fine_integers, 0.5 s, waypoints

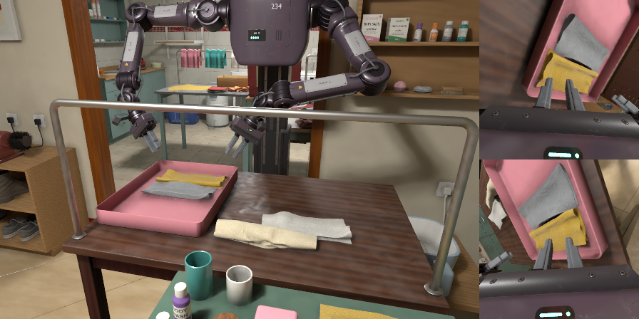R 316 -384 125, 26 59 -77, -31 -70 -64, 21. L 314 -89 126, 22 -51 -83, 34 -76 56, 21. Base. Camera 1371 198 510, -91 -22 -35, -24 97 0
31629,-38387,12465,-23983,5081,-1776,2099,31420,-8891,12609,25020,5311,1565,2084,0,0,0

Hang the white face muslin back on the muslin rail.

32282,-38139,12349,-24017,5106,-1715,2099,32118,-8685,12379,25010,5340,1484,2084,8542,3043,14
